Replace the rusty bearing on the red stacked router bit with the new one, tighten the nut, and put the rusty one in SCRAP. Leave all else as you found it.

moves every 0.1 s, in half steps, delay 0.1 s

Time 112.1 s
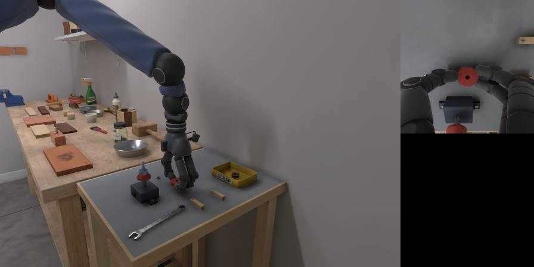C517 R481595430500600500559500419032t500471659i515524659m485526660e387451446

R496434498t500507497i500496498e492462481
R492420496i500495498m500493497e483458477
R478422490t500507497e473458481
R462432480e463462484
R441444471e451468489
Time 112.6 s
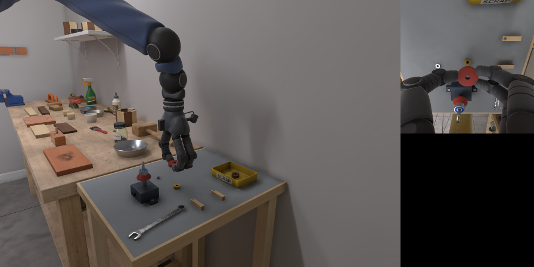C517 R479578428500600501559500419031t500472658i515524659m485526660e381440441

R428456464e444474492
R427466463e445478494
R435476466
R451492473
R469506482
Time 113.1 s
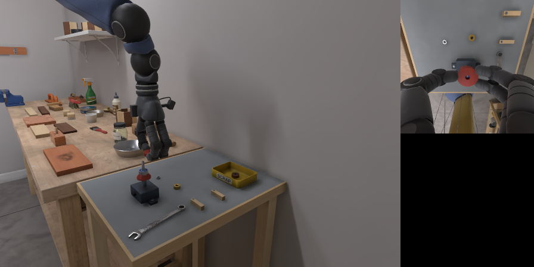C517 R462568419501600501559500419031t500472658i515524659m485526660e364432438

R484514490
R492514496
R496506498498500501500
hold
hold
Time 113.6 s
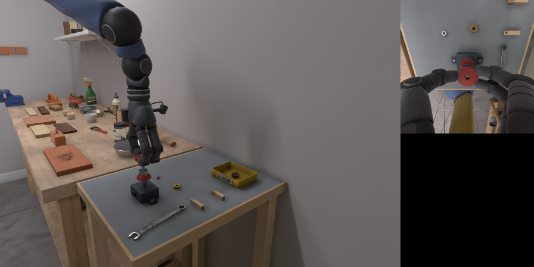C517 R458571417500600500559500419031t500472658i515524659m485526660e362434439

R497498500
R498502501
R500506500
R499508498
R496508498
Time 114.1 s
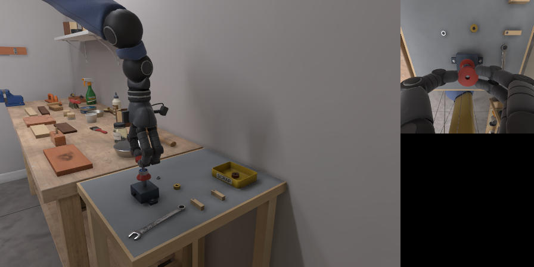C517 R458572417500600500559500419031t500472658i515524659m485526660e362434440

R496506498
R497494497
hold
hold
hold
